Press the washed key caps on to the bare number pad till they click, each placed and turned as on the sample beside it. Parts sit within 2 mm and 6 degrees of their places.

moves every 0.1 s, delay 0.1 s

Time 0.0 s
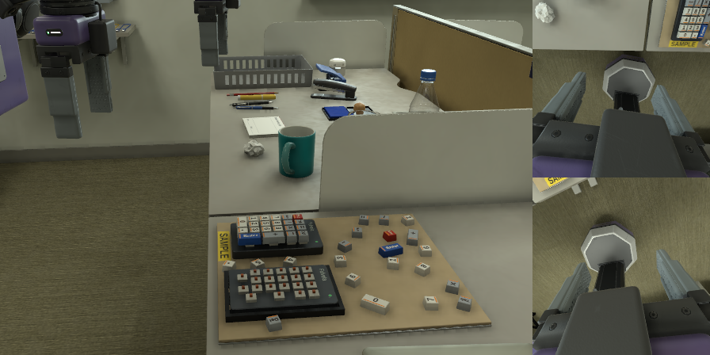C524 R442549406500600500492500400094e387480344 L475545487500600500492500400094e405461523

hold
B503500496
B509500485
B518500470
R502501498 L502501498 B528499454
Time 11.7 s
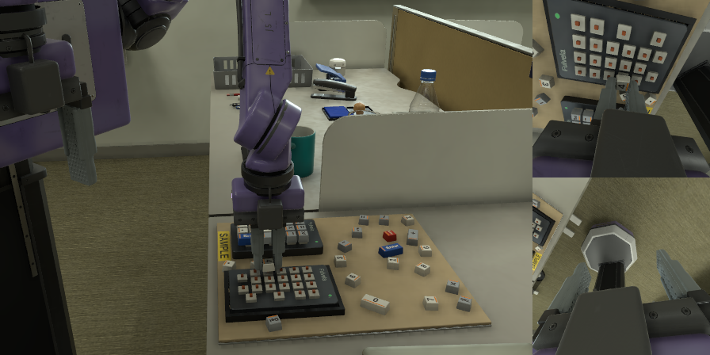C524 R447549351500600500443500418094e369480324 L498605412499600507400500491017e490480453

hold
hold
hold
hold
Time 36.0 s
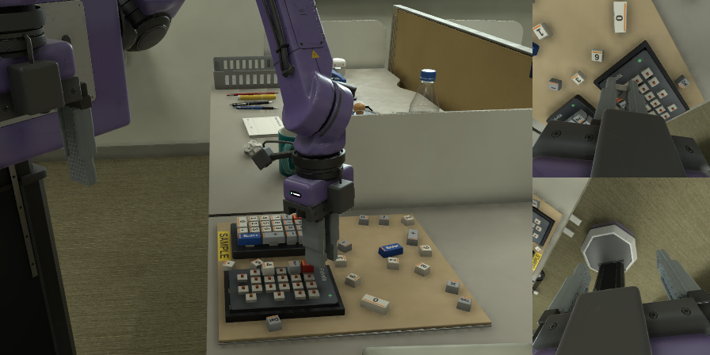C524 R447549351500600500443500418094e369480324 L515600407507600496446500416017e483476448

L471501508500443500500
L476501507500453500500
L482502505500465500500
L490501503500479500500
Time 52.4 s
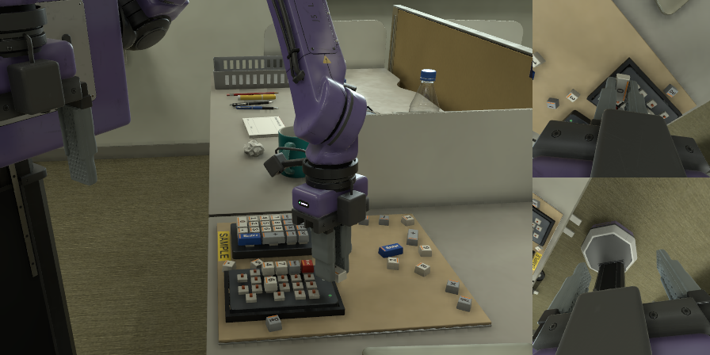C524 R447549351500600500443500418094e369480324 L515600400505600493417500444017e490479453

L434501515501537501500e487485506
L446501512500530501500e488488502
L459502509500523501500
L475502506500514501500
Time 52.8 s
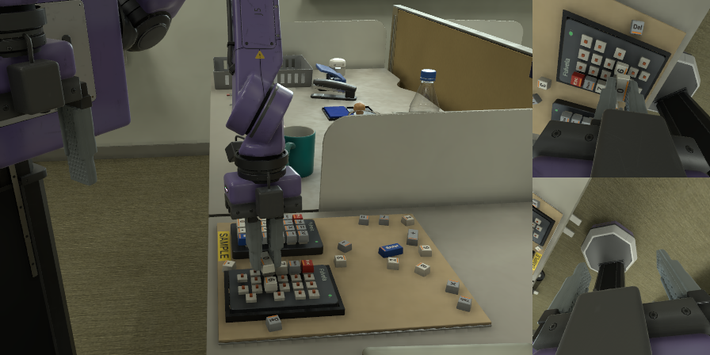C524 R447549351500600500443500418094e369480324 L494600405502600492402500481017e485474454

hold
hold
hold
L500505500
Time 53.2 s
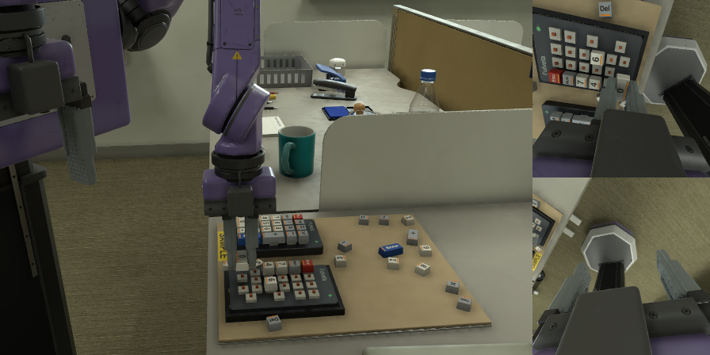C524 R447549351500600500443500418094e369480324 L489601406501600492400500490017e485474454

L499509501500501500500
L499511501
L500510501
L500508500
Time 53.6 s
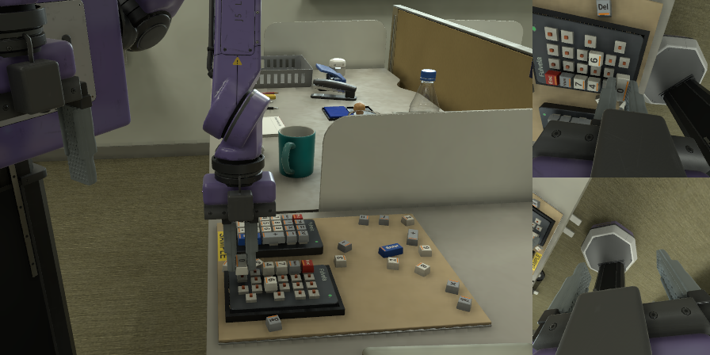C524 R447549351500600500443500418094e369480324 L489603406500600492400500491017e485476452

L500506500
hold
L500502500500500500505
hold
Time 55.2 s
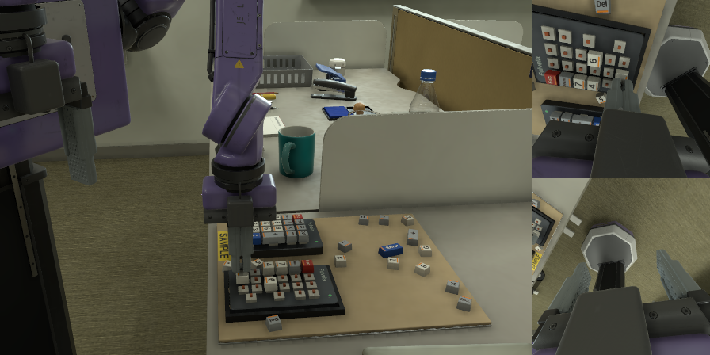C524 R447549351500600500443500418094e369480324 L489602406500600501400500491004e486477451

L500501500
L500504500
L500506500
L500507500
L500508500
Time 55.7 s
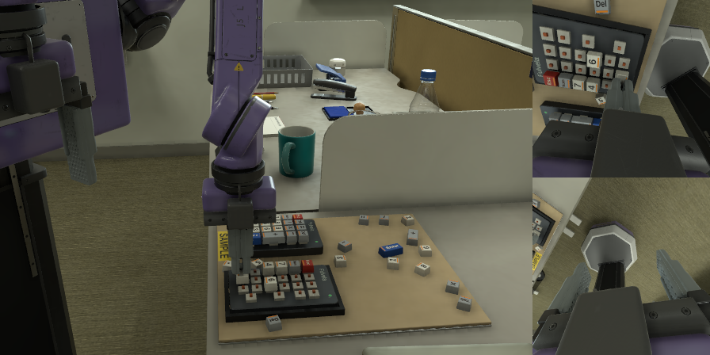C524 R447549352500600500443500418094e369480324 L489603406500600501400500491004e486477450

L500510500
L500511500
hold
hold
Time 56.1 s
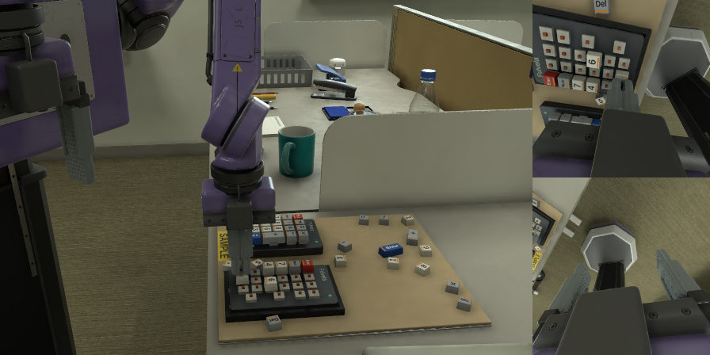C524 R447549352500600500443500418094e369480324 L489604406500600500400500491004e486477450

hold
L501501500
L503494500499500500500
L513491500499502500500
L527489500498505500522
L546493500498509500500
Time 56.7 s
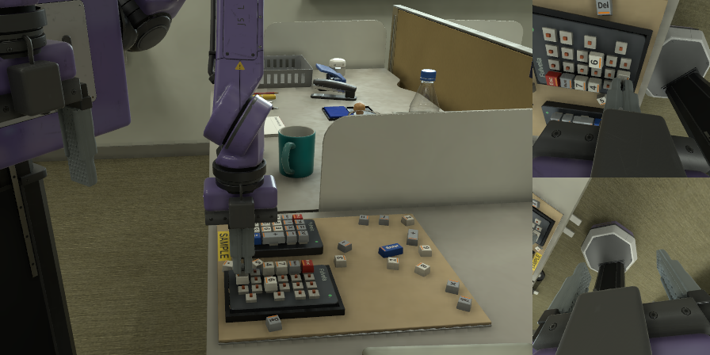C524 R447549351500600500443500418094e369480324 L491602406500600500400500492004e487477453

L561497499498512500500e536522531
L573499499498514500500
L578501499498515500500
L580502499498515500500
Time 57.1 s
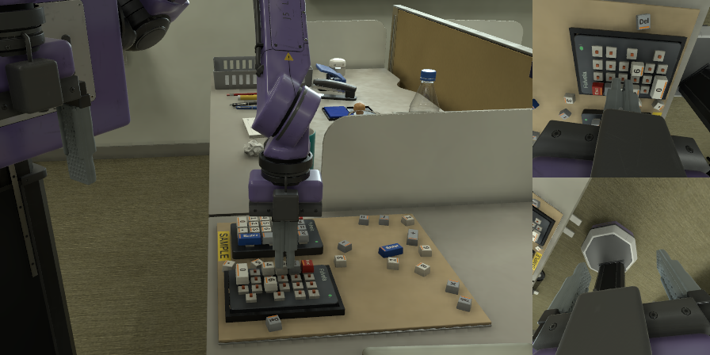C524 R447549351500600500443500418094e369480324 L511601405499600497400499506024e500485463

L579505499498515500500
L579507499498515500500
L579509498498515500500
L576509498497514499500
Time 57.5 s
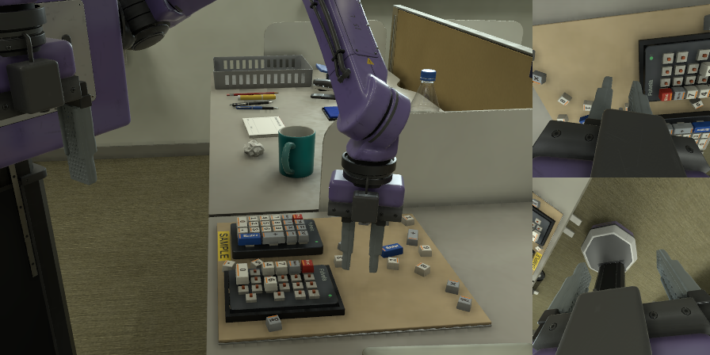C524 R447549351500600500443500418094e369480324 L537602405498600496403499523026e508500467

L570508498497513499500
L557506498498511499500
L543505498498508499500
L525503498499505499500
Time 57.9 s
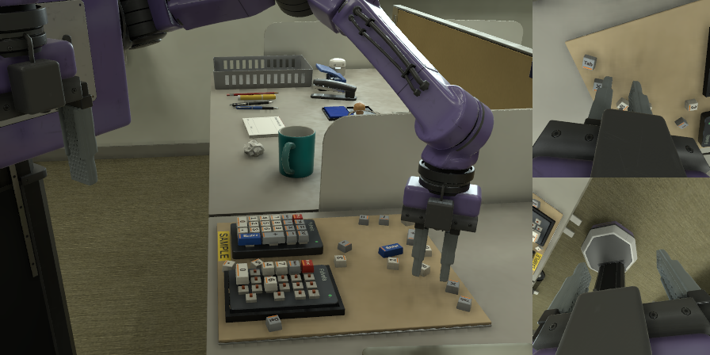C524 R447549352500600500443500418094e369480324 L560605404496600494407499537026e511515463

hold
hold
hold
hold
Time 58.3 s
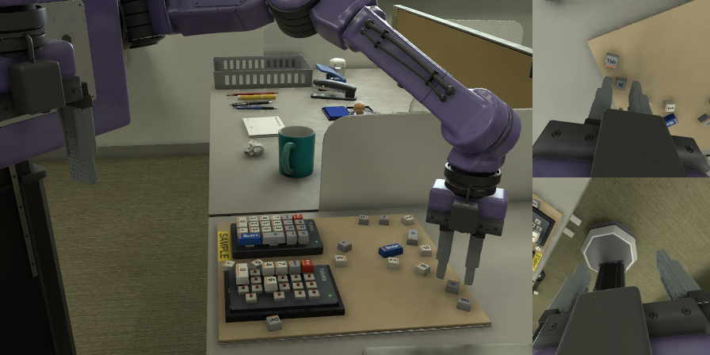C524 R447549351500600500443500418094e369480324 L564606404497600493408500540026e511517461

L500500499
L500505499
L500513499
L499518499
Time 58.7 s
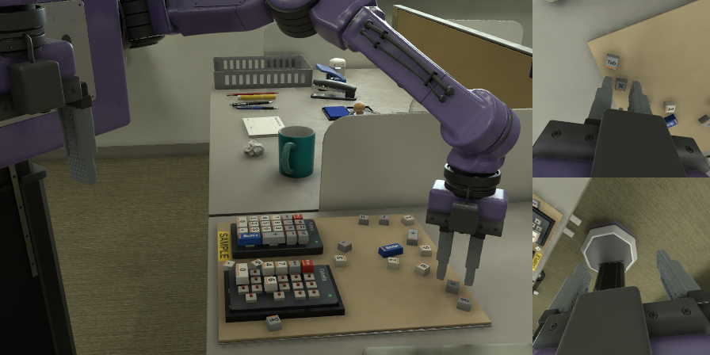C524 R447549351500600500443500418094e369480324 L564607404497600493408500540026e511518461

L499517499
L499512500
L500506500
L500502500499500500489
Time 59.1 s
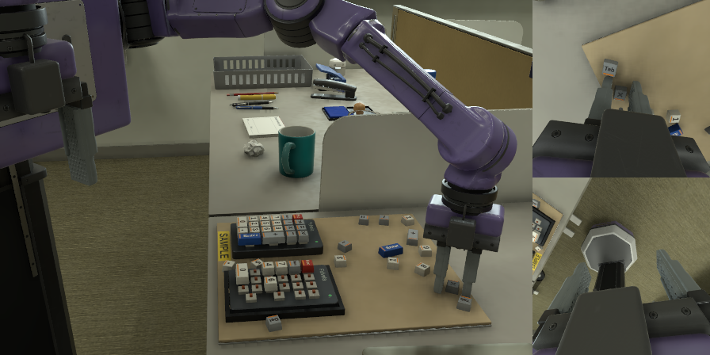C524 R447549351500600500443500418094e369480324 L564612404497600493408500540026e511521460

hold
hold
hold
L500495500
L500484500
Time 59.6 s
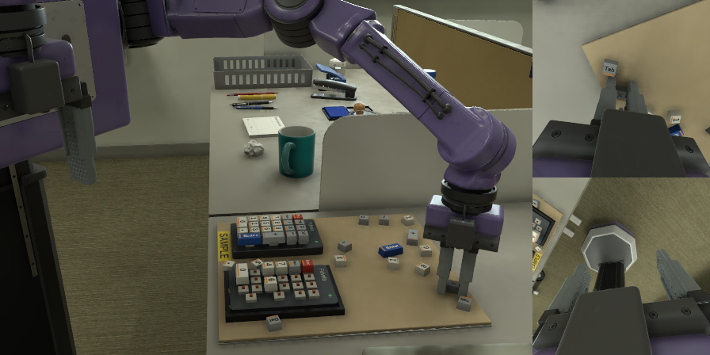C524 R447549351500600500443500418094e369480324 L564612404497600492408500540017e511521460

L496473500500495500500
L487469499500485500500e500469513
L473473499500471500500e498460515
L460481497500457500500
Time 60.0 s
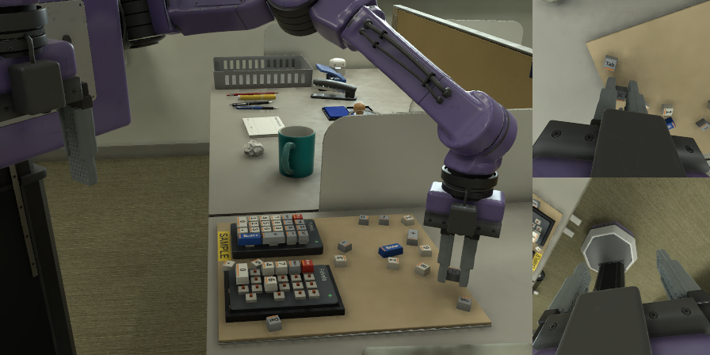C524 R447549351500600500443500418094e369480324 L562604403498600492405500531017e511512464

L451489497500447501500
L446495497500440501500
L444498497500438501500
L443500498501437501500
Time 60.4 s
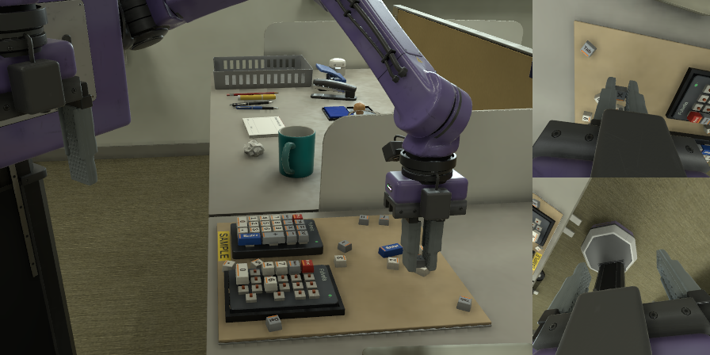C524 R447549351500600500443500418094e369480324 L546600402503600492404500472017e505495462

L443500498501437501500
L444500498500437501500
L446500497500438500500
L449501498500441500500
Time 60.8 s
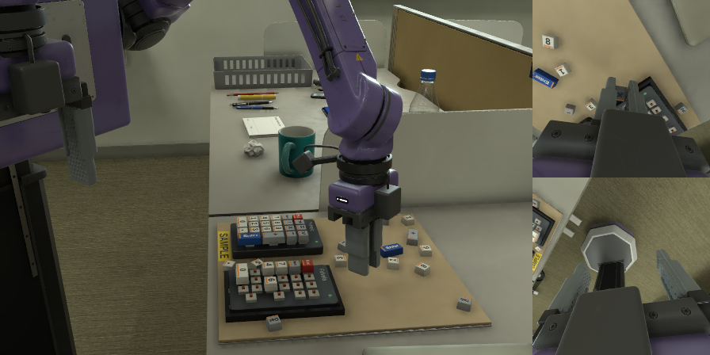C524 R447549351500600500443500418094e369480324 L527600401507600495446500416017e490482449

L455501498500449500500e458485468
L464502498500460500500
L476502499500473500500
hold
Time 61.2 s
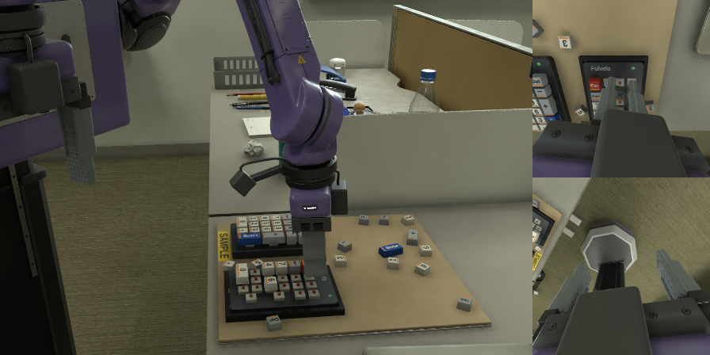C524 R447549351500600500443500418094e369480324 L513600401509600500501500400017e477478440

L495501500500494501500
hold
hold
hold
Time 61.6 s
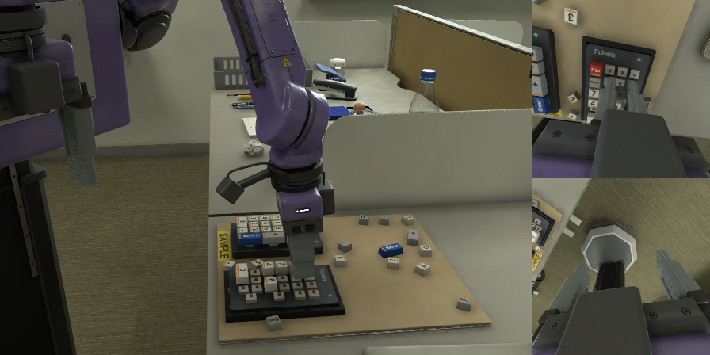C524 R447549351500600500443500418094e369480324 L511601401508600501510500400017e476478439

hold
hold
L500499500
L499499500
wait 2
L500500500
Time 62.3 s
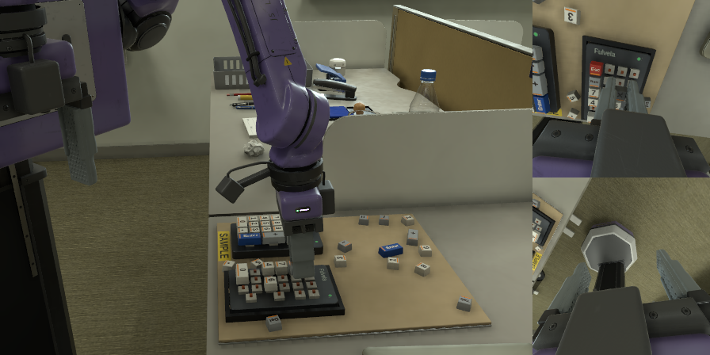C524 R447549351500600500443500418094e369480324 L510600401508600501509500400017e476477440

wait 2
L501505500
L502509501
L502512501
L502511501
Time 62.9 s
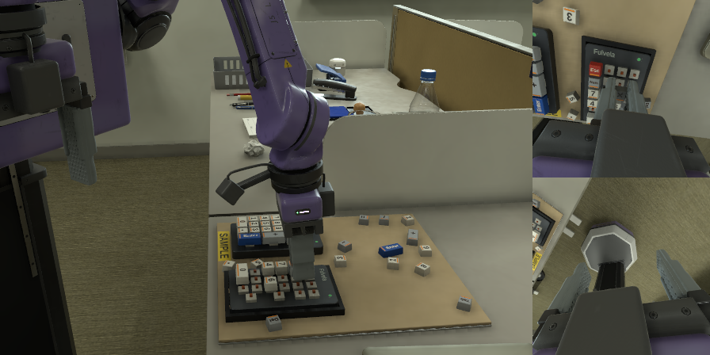C524 R447549351500600500443500418094e369480324 L511602401508600501509500400017e477479439

L501508500
L500506500
hold
L500502500500500500505
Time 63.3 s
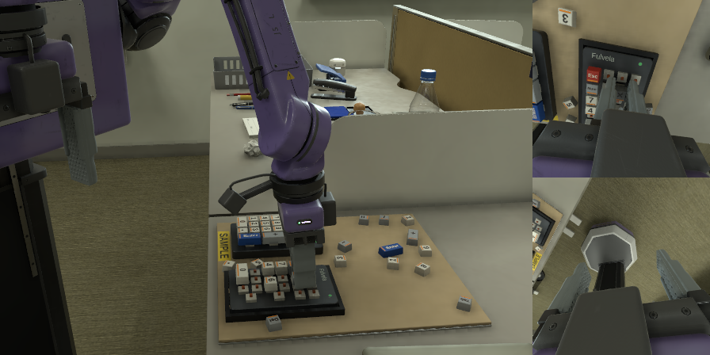C524 R447549351500600500443500418094e369480324 L511605401508600501509500400017e478481438

hold
L500499500
L500494500499500504500
L500490500499500508500
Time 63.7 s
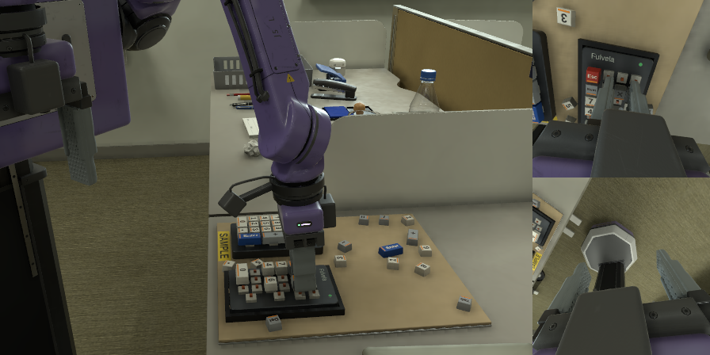C524 R447549351500600500443500418094e369480324 L511605401508600501509500400022e478480438

L500490500499500508500
hold
hold
hold
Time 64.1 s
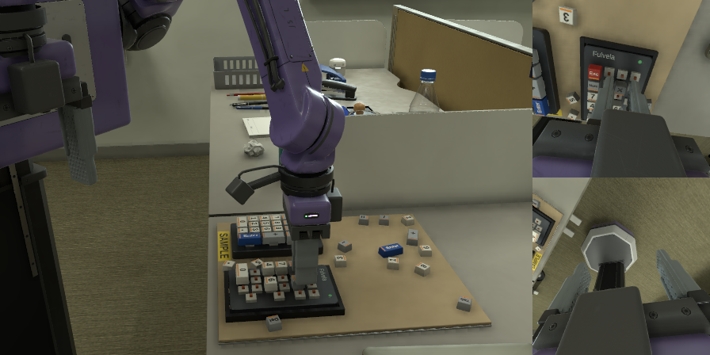C524 R447549352500600500443500418094e369480324 L511602401500600500509500400022e482480442

hold
hold
L500500501500500500485
hold
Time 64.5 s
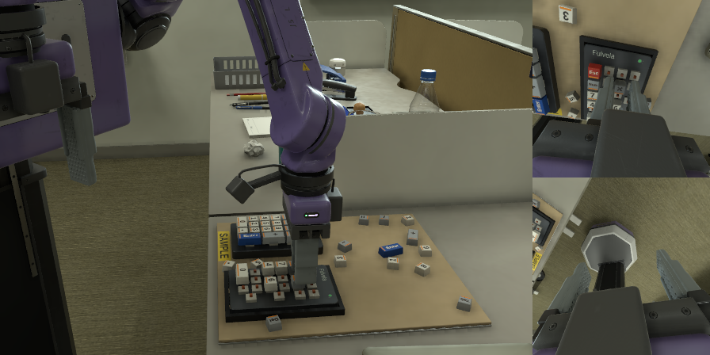C524 R447549351500600500443500418094e369480324 L511602401500600500509500400021e482480442

L500500500
hold
L500502500
L500504500
